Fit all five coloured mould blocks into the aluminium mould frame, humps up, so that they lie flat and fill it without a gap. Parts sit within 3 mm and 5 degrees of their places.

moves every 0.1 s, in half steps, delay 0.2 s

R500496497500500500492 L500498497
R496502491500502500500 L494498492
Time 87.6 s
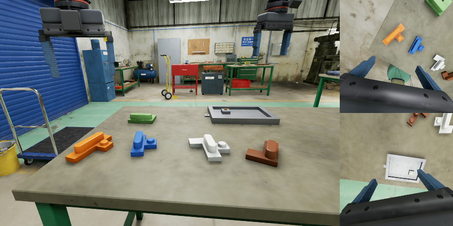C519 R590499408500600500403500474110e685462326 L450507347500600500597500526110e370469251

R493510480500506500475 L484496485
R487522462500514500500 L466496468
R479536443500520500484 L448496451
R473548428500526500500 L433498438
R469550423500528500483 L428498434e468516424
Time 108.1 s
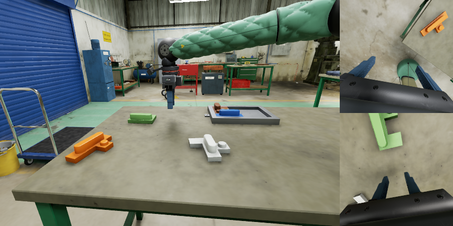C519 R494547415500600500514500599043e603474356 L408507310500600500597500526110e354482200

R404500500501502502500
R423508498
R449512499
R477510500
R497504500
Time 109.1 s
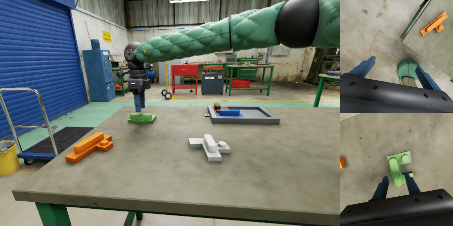C519 R467549415500600500515500599043e579479354 L409507310500600500597500526110e354482200

R500508497
R500516497500500500497
R500522497
R503522498500500500493
R503516498
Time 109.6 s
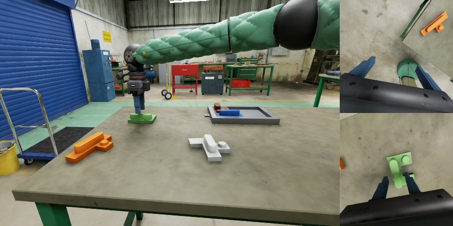C519 R467552415500600500515500599040e578481354 L408507310500600500597500526110e354482200

R503506498
hold
R502496499
R502496499500500500466
hold
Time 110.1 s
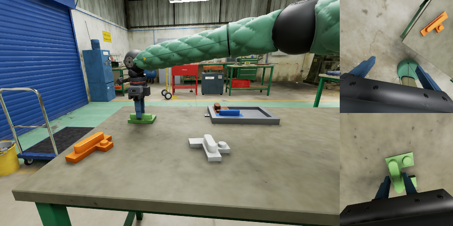C519 R467556415500600500515500599034e578482354 L408507310500600500597500526110e354482200

hold
hold
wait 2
R506486498500502500500
R512470499500506500500
R531446504500522500500
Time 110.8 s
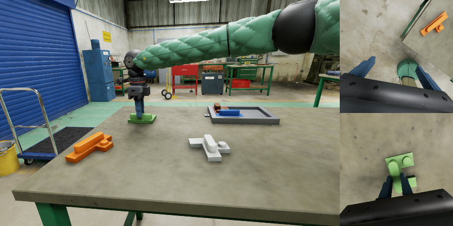C519 R467556415500600500515500599022e578482354 L408507310500600500597500526110e354482200

R552428509500540500500
R576434515500556500500
R590448517500568500500e557472502
R596474518500572500500e558484504
R597486519500574500500e560490503
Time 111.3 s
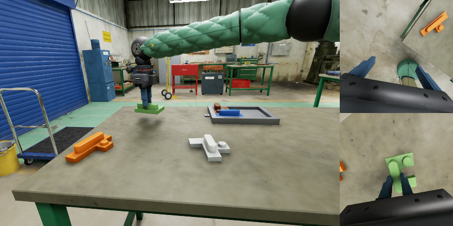C519 R480543418500600500547500588022e592472355 L409507310500600500597500526110e354482200

R597498519500574500500e558494501
R594494519500572500500e554494499
R596494518500574500500e554496499
R598494516500574500500e555494496
R599496518500574500500
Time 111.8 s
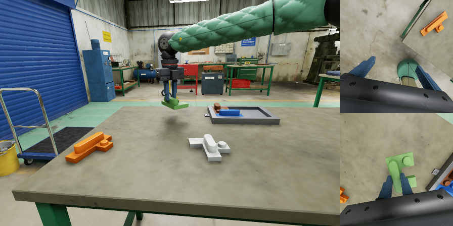C519 R504541423500600500592500539022e613467354 L408507310500600500597500526110e354482200

R594496519500572500500
R594496519500572500500
R597494519500576500500
R596496518500574500500
R598496516500574500500
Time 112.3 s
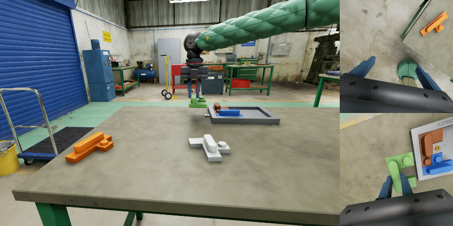C519 R529540428500600500596500472022e631464351 L408507310500600500597500526110e354482200

R599496518500574500500e540496490
R597496519500574500500e536492488
R596496518499574498500
R595494516499574498500
R597496519500574500500
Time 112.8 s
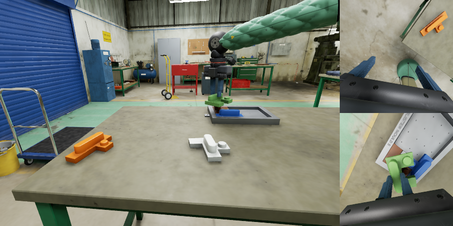C519 R555541433500600500557501418022e647460346 L409507310500600500597500526110e354482200

R592498519500570500500
R582500516500562500500
R563504510500548500500
R536506505500528500500
R516506501500510500500
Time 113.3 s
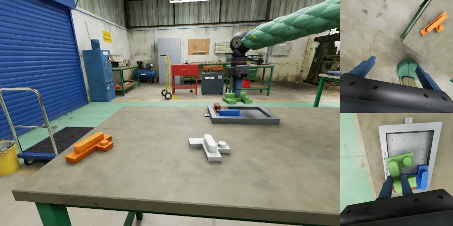C519 R578541438500600500498500400022e658460341 L409507310500600500597500526110e354482200

hold
hold
R503496498500500500500
hold
R503498498
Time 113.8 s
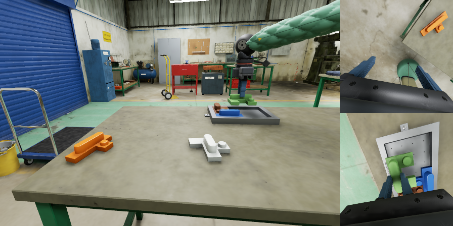C519 R581543438500600500489500401022e659461341 L408507310500600500597500526110e354482200

R502506499
R504514499
R504522499
R504524499
R503522498
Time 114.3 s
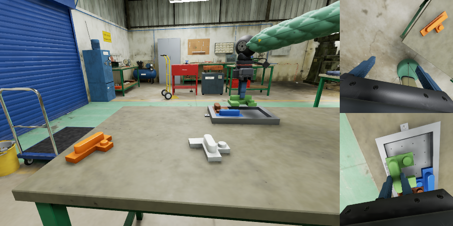C519 R581545438500600500489500401022e659462341 L408507310500600500597500526110e354482200

R503516498e481512512
R503514498
R500512497
R502512499
R502510499
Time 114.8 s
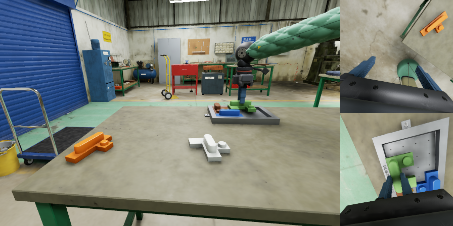C519 R581551438500600500489500401022e659464342 L408507310500600500597500526110e354482200

hold
R503498498
hold
hold
R502498499500500500510
R502498499500500500505
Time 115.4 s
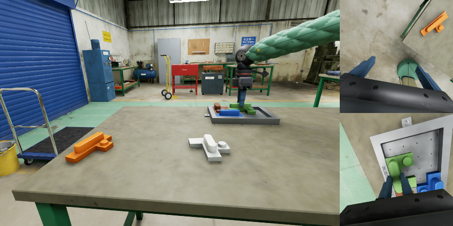C519 R581553438500600500489500401022e659465342 L408507310500600500597500526110e354482200

hold
hold
R503490498
R502480496
R494470485500492500503
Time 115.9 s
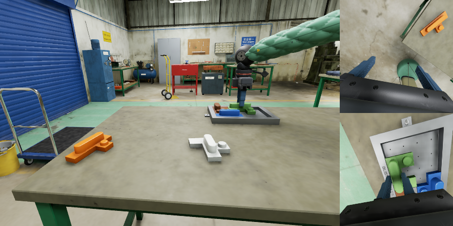C519 R581553438500600500489500401027e659464342 L408507310500600500597500526110e354482200

R480464467500482500500
R466470445501468502505
R452482423501454502500
R443494408500446500504
R439498403499444498500e491492502
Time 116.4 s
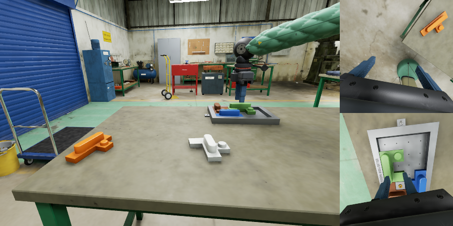C519 R574546428500600501511501401035e662461339 L408507310500600500597500526110e354482200

R442498406498446501504e488494504
R440498405498444501500
R439498403498442501500
R440498405500444500500
R438498401500444500500
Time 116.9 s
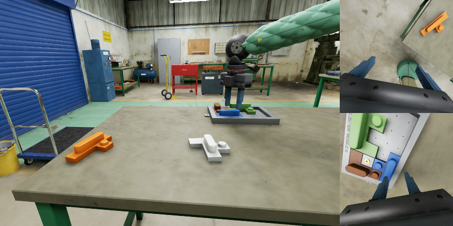C519 R557546403500600500559500419043e662458338 L408507310500600500597500526110e354482200

R440498405498444501500e470496513
R440498405497444500500
R438496401498444501500
R438498401500444500500
R440498405500444500500
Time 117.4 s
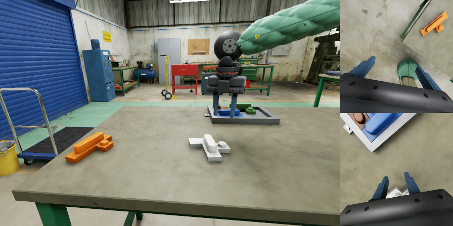C519 R540546377500600500592500460043e657456340 L408507310500600500597500526110e354482200

R445502414498448501500e449500519
R457508430498458501500
R470510450498472501500
R486510475498486501500
R497508490
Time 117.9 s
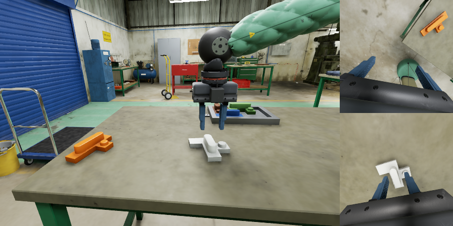C519 R527548357500600500600500500043e647455343 L408507310500600500597500526110e354482200

hold
hold
hold
R502504499
R503514500500500500497
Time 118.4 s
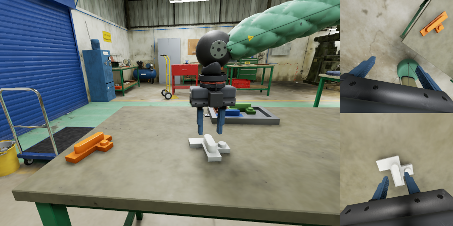C519 R526550356500600500600500502043e646456344 L408507310500600500597500526110e354482200

R504522499
R503524498
R502518499501500502494
R502510499
R503504498
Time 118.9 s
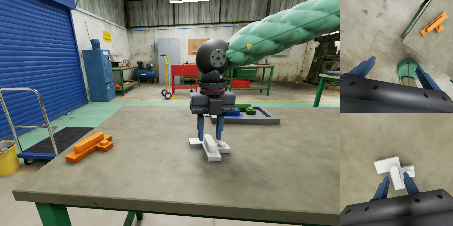C519 R526555356500600500600500502034e646459345 L408507310500600500597500526110e354482200

hold
hold
R502498499500500500466
hold
hold
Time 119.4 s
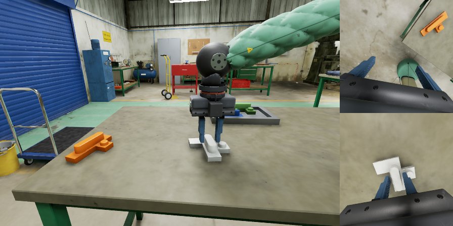C519 R526556356500600500600500502023e646459345 L408507310500600500597500526110e354482200

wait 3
R503486500500498500500
R506470505500494500500
R515446514500478500500
R525432526500462500500e520484487
R535436539500446500500e526492488
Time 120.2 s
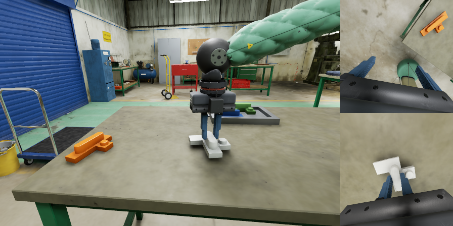C519 R528550358500600500600500510022e648458344 L408507310500600500597500526110e354482200

R542452546500436500500e531508492
R546472551500430500500e532524496
R546490551500428500500e526528498
R544496552501428502500e522528499
R544496552503428500500e526528498
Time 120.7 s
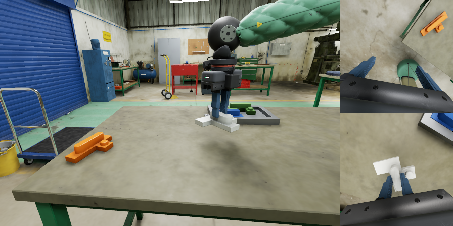C519 R538541370500600499578500563022e658459340 L409507310500600500597500526110e354482200

R545496549502428499500e520528500
R546496551500428500500e517526500
R545498549500430500500e513524500
R547498552500428500500e513524500
R546496551500428500500e513526500
